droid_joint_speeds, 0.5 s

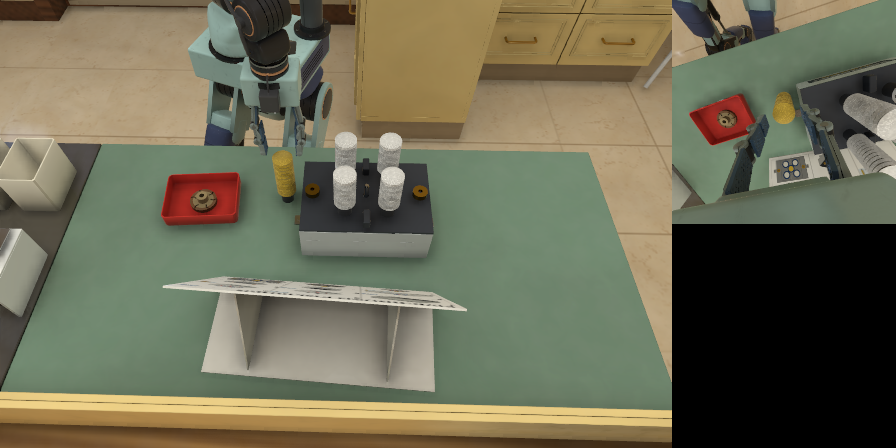R joints 26 19 76 129 -25 48 46, 283 230 173, 0 0 -100, -36 93 0, 58. Torso joints 348. Camera 838 583 858, -51 -22 -83, -39 92 0

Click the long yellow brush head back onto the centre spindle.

[-0.21, 0.10, -0.22, 0.05, -0.16, -0.12, 0.13, 0.58, 0.000]
